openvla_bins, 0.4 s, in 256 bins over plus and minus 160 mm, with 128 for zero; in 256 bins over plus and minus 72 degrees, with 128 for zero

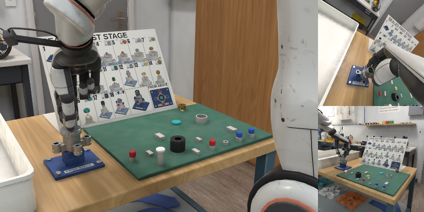R -206 29 796, -1 95 32, -29 -31 90, 23, tips 22 45 176, 33 89 177, 8 90 178, -14 57 90, -30 56 82. Base. Camera 406, 0 -95 -32

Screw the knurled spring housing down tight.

128 128 128 128 146 134 15 128 131 127 128 127 128 128 126 128 128 129 124 128 129 125 128 128 128
